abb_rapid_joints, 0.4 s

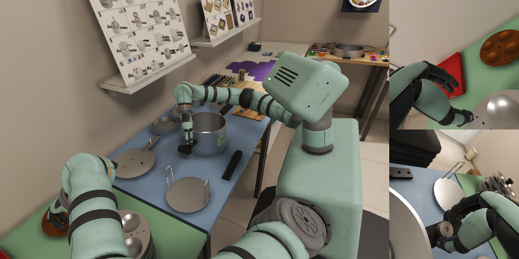R joints 83 50 -49 79 -102 114 72, 531 -127 119, -1 0 -100, -49 87 1, 35, tips 12 15 105, 20 63 106, 5 64 105. L joints 133 98 -110 110 -126 84 -139, 539 387 217, 0 0 -100, -91 -42 -1, 44, tips 12 -11 105, 17 -67 105, 3 -68 105. Torso joints 165. Base. Camera 115 512 685, 43 -71 -56, -87 -49 -5
T_ROB_R: MoveAbsJ [83.1,49.8,-48.6,79.2,-102.0,114.0,72.5], vmax, fine, tool0;
T_ROB_R: g_MoveTo 35.4;
T_ROB_R: Set_thumb [12.5,15.4,104.8];
T_ROB_R: Set_index [20.0,63.3,105.8];
T_ROB_R: Set_middle [5.0,63.6,105.3];
T_ROB_L: MoveAbsJ [133.3,97.6,-110.1,110.4,-125.7,83.8,-138.6], vmax, fine, tool0;
T_ROB_L: g_MoveTo 44.0;
T_ROB_L: Set_thumb [12.1,-10.8,104.8];
T_ROB_L: Set_index [17.5,-67.3,105.3];
T_ROB_L: Set_middle [3.2,-67.5,105.3];
Set_torso [165.2];
Set_base [0.0,0.0,0.0];

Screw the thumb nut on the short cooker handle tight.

T_ROB_R: MoveAbsJ [105.4,40.9,-82.0,60.3,-105.4,143.1,0.5], vmax, fine, tool0;
T_ROB_R: g_MoveTo 36.4;
T_ROB_R: Set_thumb [12.6,14.7,104.8];
T_ROB_R: Set_index [20.0,63.9,105.8];
T_ROB_R: Set_middle [5.0,64.5,105.2];
T_ROB_L: MoveAbsJ [133.4,97.8,-110.1,110.5,-125.7,83.9,-138.6], vmax, fine, tool0;
T_ROB_L: g_MoveTo 43.9;
T_ROB_L: Set_thumb [12.2,-10.9,104.8];
T_ROB_L: Set_index [17.4,-66.6,105.3];
T_ROB_L: Set_middle [3.2,-67.6,105.3];
